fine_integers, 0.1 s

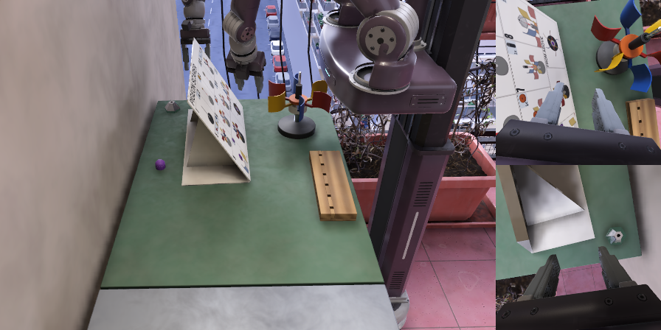R 517 -328 151, -1 36 -93, 100 -2 -2, 62. L 340 -73 206, -12 -39 -91, -95 32 -1, 46. Base. Camera 357 1054 781, 0 -79 -61, -100 1 -1
51692,-32838,15068,-20330,-19949,-3591,6168,34043,-7312,20578,16245,-22619,3602,4570,0,0,0

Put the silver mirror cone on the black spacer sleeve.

56459,-31103,11287,-22957,-16418,-5403,6168,34021,-7315,20565,16238,-22625,3610,4570,-12,13,3
